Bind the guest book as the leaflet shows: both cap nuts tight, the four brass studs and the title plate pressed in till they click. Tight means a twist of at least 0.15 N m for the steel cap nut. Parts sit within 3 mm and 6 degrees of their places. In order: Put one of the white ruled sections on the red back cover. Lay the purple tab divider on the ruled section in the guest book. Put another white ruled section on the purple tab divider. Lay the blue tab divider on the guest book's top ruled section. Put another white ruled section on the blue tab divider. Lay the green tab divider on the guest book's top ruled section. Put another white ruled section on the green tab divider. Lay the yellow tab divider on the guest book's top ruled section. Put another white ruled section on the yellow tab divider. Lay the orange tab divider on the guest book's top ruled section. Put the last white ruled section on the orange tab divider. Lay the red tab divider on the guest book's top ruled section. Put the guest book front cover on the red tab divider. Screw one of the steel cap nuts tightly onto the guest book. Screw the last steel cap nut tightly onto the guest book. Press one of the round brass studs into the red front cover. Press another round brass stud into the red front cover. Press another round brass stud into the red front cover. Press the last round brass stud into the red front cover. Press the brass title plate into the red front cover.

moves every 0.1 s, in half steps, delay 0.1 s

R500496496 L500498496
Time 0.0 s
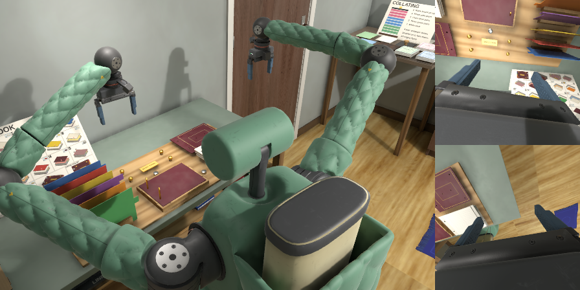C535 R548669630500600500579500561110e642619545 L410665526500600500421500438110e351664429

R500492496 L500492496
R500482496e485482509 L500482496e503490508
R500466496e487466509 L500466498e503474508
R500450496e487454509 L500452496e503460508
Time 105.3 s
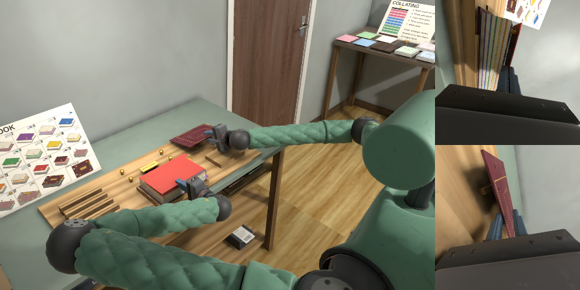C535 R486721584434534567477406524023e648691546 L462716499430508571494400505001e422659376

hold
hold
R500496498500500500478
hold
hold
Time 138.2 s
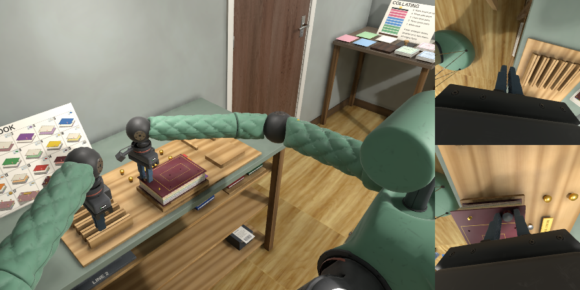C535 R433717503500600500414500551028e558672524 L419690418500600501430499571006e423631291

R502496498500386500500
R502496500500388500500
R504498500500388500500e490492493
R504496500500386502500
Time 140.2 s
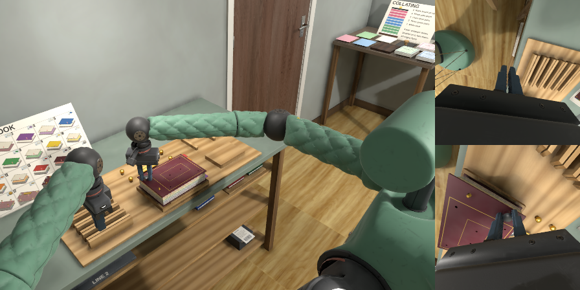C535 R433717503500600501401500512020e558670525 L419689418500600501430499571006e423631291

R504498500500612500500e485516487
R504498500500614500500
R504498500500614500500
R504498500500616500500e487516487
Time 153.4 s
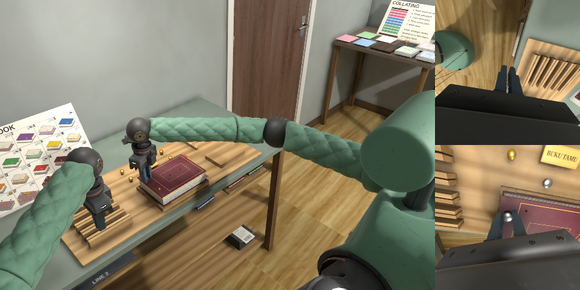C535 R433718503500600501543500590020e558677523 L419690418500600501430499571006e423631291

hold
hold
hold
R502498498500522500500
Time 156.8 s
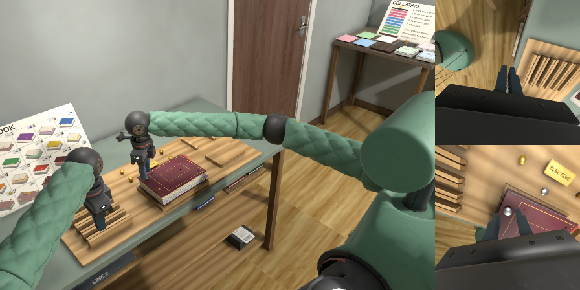C535 R433711503500600500505500600034e557673524 L419690418500600501430499571006e423631291

R504498500500396500500
R504496500500408500500e488490493
R504496500500428500500
R502494502500450500500
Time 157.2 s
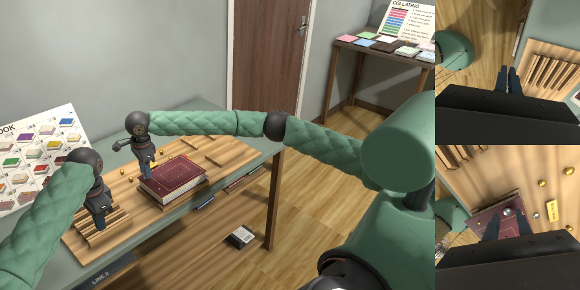C535 R433712503500600500439500579034e558671524 L419690418500600501430499571006e423631291

R502498504500470500500
R503498510500478500500
R505498518500472500500
R506498524500466500500
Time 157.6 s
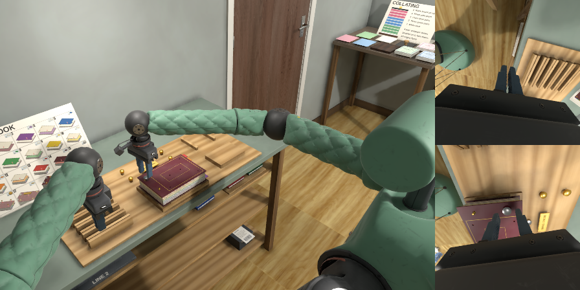C535 R433711504500600500420500560034e558669524 L419690418500600501430499571006e423631291

R506498526500462500500
R506496526500460500500
R506496526500460502500e492494497
R506496526500460502500e492494497
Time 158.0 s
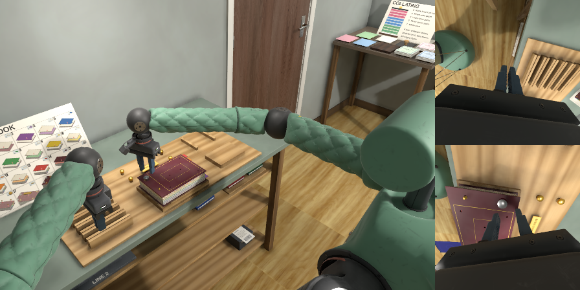C535 R433712510500600500407500537034e559669525 L419690418500600501430499571006e423631291

R508496528500460500500e496496496
R508498528500460500500
R506496528500460500500
R506496526500460500500
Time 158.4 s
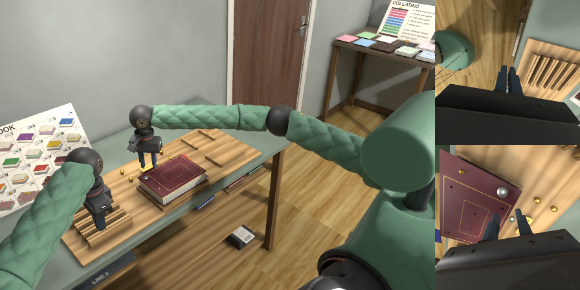C535 R434712515500600500400500508034e561667527 L419690418500600501430499571006e423631291

R506496526500458500500
R506498526500460500500
R506498526500460500500
R506498526500460502500
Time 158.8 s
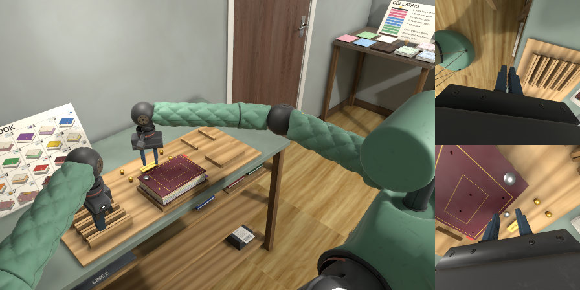C535 R435712521500600500402500479034e561666527 L419690418500600501430499571006e423631291

R506498526500460502500e492496495
R506496528500460500500
R506496528502458500500
R506504524500462500500
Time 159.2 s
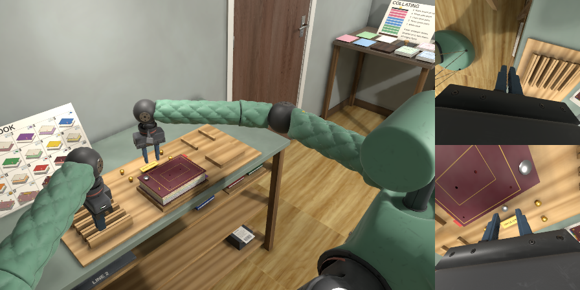C535 R435712526500600500412500452034e563664528 L419690418500600501430499571006e423631291

R505516522500466500500
R505536518500476500500
R505562512500484500500
R504566504
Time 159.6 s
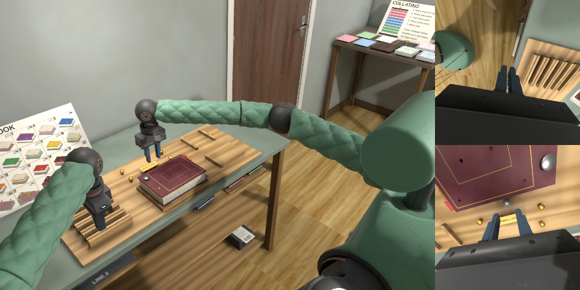C535 R436716531500600500427500432034e563666528 L419690418500600501430499571006e423631291

R502554500e485528485
R502532500
R502512500
hold
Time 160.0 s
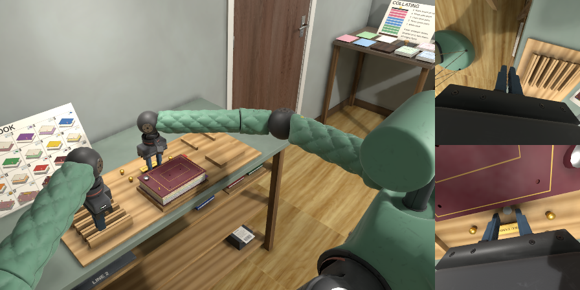C535 R436728532500600500429500430034e563671528 L418690418500600501430499571006e423631291

hold
hold
hold
R504518498
R506536498
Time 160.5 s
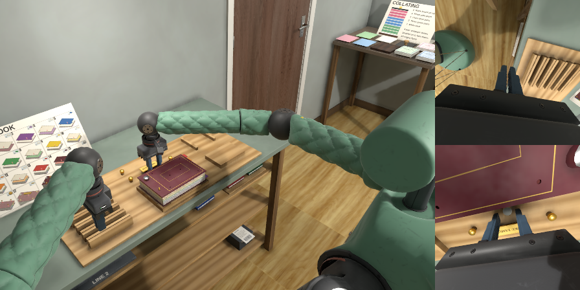C535 R436728532500600500429500430034e563672528 L419690418500600501430499571006e423631291

R506534498
R502514500
hold
hold
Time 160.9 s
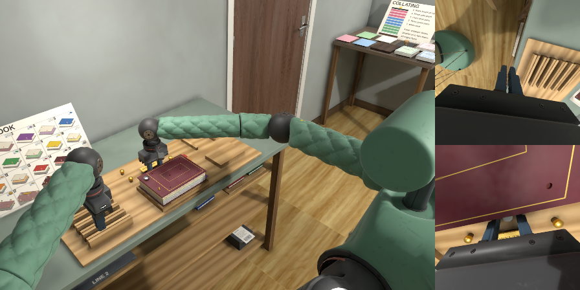C535 R436734531500600500428500430034e563675527 L419690418500600501430499571006e423631291

R504496500500500502466
hold
hold
hold
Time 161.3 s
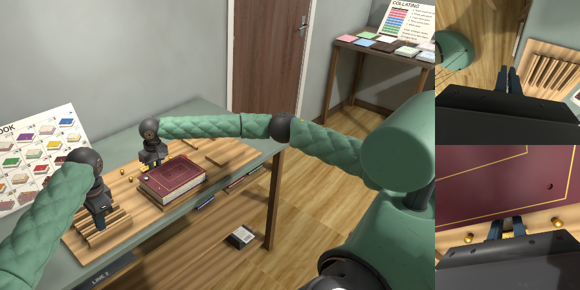C535 R436734531499600500429500430020e564675528 L419690418500600501430499571006e423631291

hold
R502490500
R502478500
R504454500
R504432498
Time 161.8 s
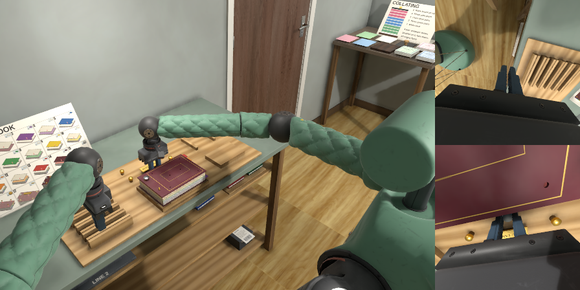C535 R436732531500600500429500430020e564674528 L419690418500600501430499571006e423631291

R506414494500496500500e484462495
R507406482500492500500e484458495
R513426459500484500500e490474497
R520454435500474500500e496492498
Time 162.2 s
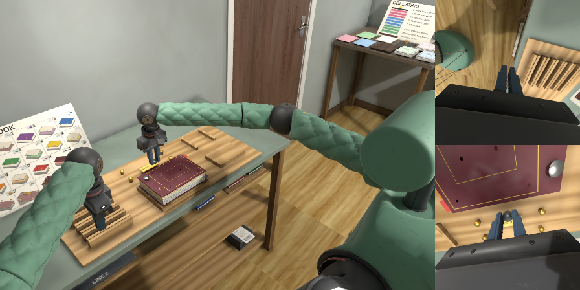C535 R437715529499600500431500427020e564667529 L419689418500600501430499571006e423631291

R526480412500466498500e498502498
R528490400500462498500e496506496
R529494394500460500500e496510496
R529496396498460500500e494514494
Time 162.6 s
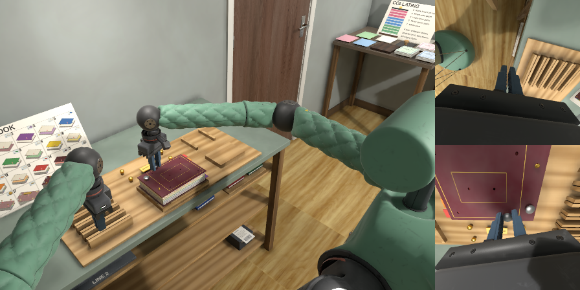C535 R441711511500600501451501413020e567665531 L419690418500600501430499571006e423631291

R528500404498462498500e487514491
R525504416498466498500e485516489
R518510441498476500500e487514491
R512512463500486500500e487512491
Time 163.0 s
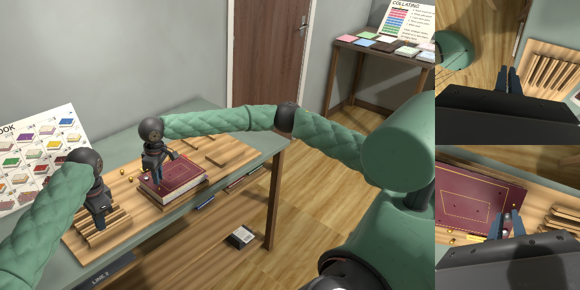C535 R446712492500600500474500403020e567666531 L419690418500600501430499571006e423631291

R507508486500494500500
hold
hold
hold
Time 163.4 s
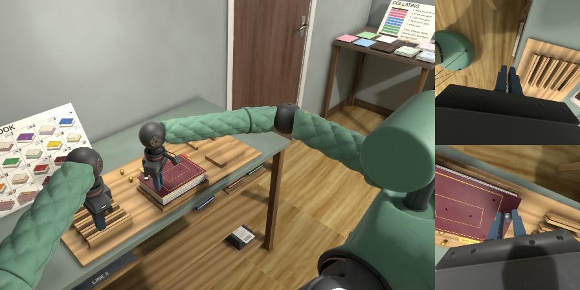C535 R447714489500600500479500402020e567667531 L419690418500600501430499571006e423631291

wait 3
R502498500
R502500498
R502504498
R502506500
R502508500
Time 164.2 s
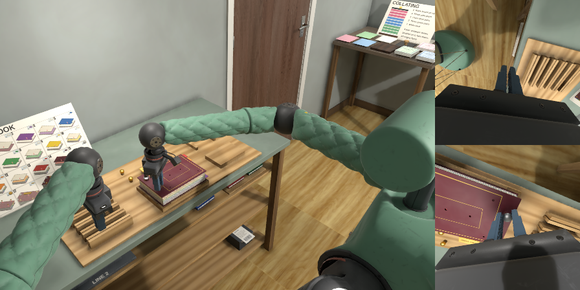C535 R447715489500600500478500402020e567667531 L419690418500600501430499571006e423631291

R504506500500504500500
R504502500500522500500
R502498500500546500500
R502498500500578500500
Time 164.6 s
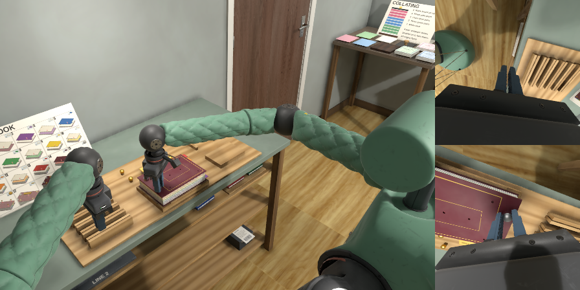C535 R447717489500600500473500404020e567669530 L419690418500600501430499571006e423631291

R502498500500602502500e491516493
R502498500500612502500
R504496500500614500500
R504496500498616500500
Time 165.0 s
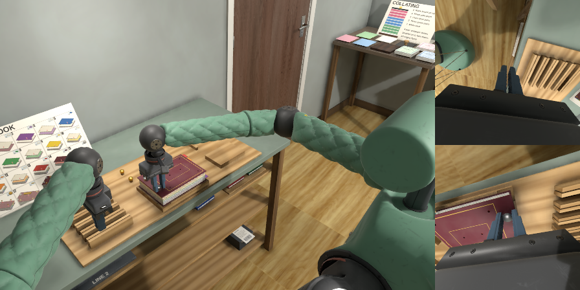C535 R447717489500600500420500440020e567671530 L419690418500600501430499571006e423631291

R504496500498614500500e489518491
R504496500500618500500
R504496500500618500500
R504496500500616500500e491520491
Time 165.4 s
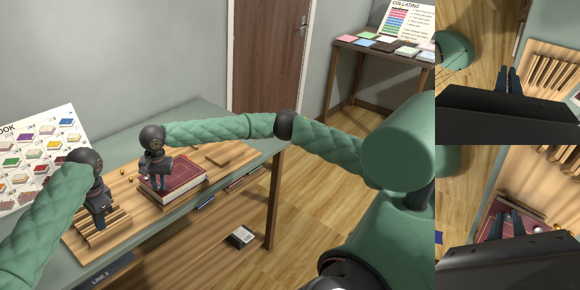C535 R447717489500600500402500517020e567674530 L418690418500600501430499571006e423631291

R504496500500614500500
R504496500500616500500
R504496500500616500500
R504496500500614500500e489520489
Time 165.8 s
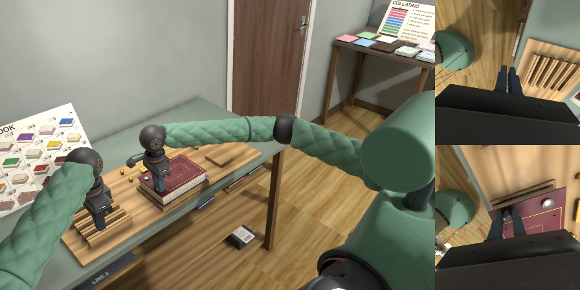C535 R447717489500600500446500584020e566678529 L418690418500600501430499571006e423631291

R504496500500614500500
R504496500500616500500
R504496498500616500500e489524487
R504496498500614500500
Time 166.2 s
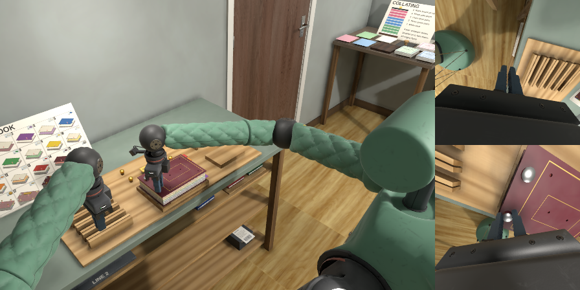C535 R447717489500600500525500597020e566682528 L419690418500600501430499571006e423631291

R504496498500614500500
R504496498500616500500
R504496498498614502500e489528485
R504496498498616502500
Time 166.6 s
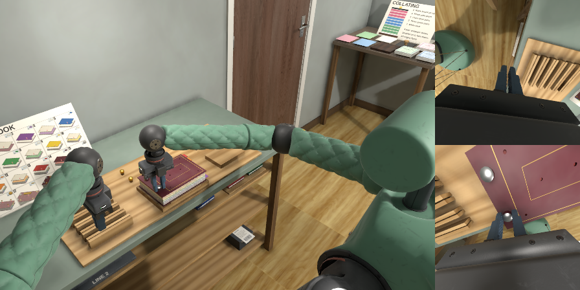C535 R447717489500600500587500548020e565687526 L419690418500600501430499571006e423631291

R504496498500616500500
R502496498500616500500
R502496496498610500500e487524483
R502496496498594502500e492496497
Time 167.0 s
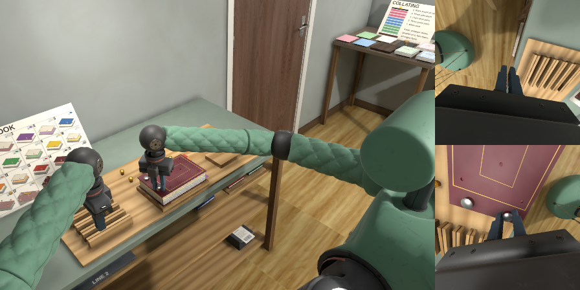C535 R447717489500600501595500470020e565693523 L419690418500600501430499571006e423631291

R502496498500570502500e494484502
R502496498500538500500
hold
hold
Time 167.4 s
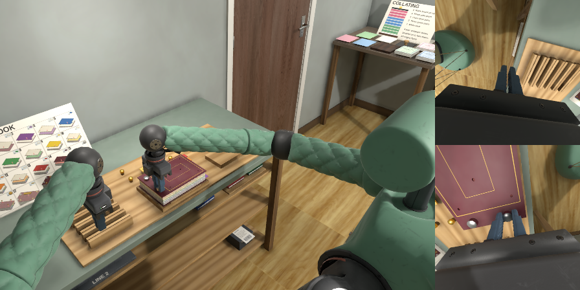C535 R447717489500600500568500427020e565692524 L419690418500600501430499571006e423631291

hold
R502496498500476500515
R502496498500450500508e494480502
R502496498500420500500e499448514
